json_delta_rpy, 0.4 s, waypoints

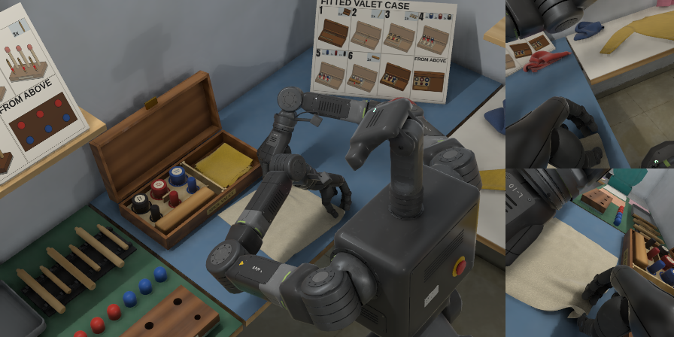R 522 -176 27, -18 0 -98, 0 100 0, 22, tips 15 28 124, 24 66 126, 6 66 125, -10 40 66, -21 40 59. L 326 -186 27, -37 0 -93, 0 100 0, 23, tips 15 -28 124, 24 -66 126, 6 -66 125, -10 -40 66, -21 -39 60. Base. Camera -484 926 1496, 51 -51 -69, -73 -68 -5

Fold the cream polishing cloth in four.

{"right": {"position": {"x": 1.9, "y": -34.2, "z": 13.9}, "thumb": {"thumb_x": 0.0, "thumb_y": -0.6, "thumb_z": -0.2}, "index": {"index_x": -0.7, "index_y": -0.4, "index_z": -0.5}, "middle": {"middle_x": 0.0, "middle_y": -0.1, "middle_z": 0.0}, "ring": {"ring_x": 0.0, "ring_y": 0.0, "ring_z": 0.1}, "little": {"little_x": 0.6, "little_y": 0.0, "little_z": -0.8}}, "left": {"position": {"x": 0.6, "y": -37.3, "z": 21.7}, "rotation": {"roll": -0.1, "pitch": -1.5, "yaw": 0.3}, "thumb": {"thumb_x": -0.3, "thumb_y": 1.0, "thumb_z": 0.4}, "index": {"index_x": 0.0, "index_y": 0.1, "index_z": 0.0}, "middle": {"middle_x": 0.0, "middle_y": 0.2, "middle_z": -0.1}, "ring": {"ring_x": 0.0, "ring_y": -0.1, "ring_z": -0.4}, "little": {"little_x": 0.3, "little_y": -0.4, "little_z": -0.3}}}
